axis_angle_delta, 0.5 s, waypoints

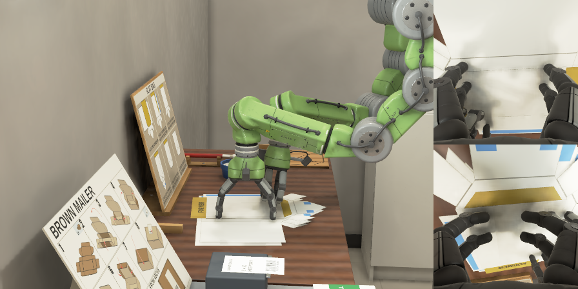R 409 38 13, 14 15 -98, -10 98 14, 44, tips 19 -30 130, 18 30 131, -18 30 131, -18 -30 131. L 467 138 15, 0 0 -100, 100 2 0, 119, tips 19 68 146, 18 -68 147, -18 -69 146, -18 68 146. Base. Camera 359 1881 617, 10 -97 -24, -99 -10 0

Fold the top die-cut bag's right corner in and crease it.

right position: -0.5 -1.9 1.0; rotation: -0.06 0.02 -1.00 11.2; gripper: 4.4; thumb: 0.0 0.0 0.0; index: 0.0 0.1 0.0; middle: 0.0 0.0 0.0; ring: 0.0 -0.1 0.0
left position: -0.1 0.0 -0.6; rotation: 0.92 0.05 0.39 0.3; gripper: 12.0; thumb: -0.1 0.0 0.0; index: 0.0 0.0 0.0; middle: 0.0 0.6 0.2; ring: 0.0 -0.1 0.1
base: 0.0 0.0 0.0
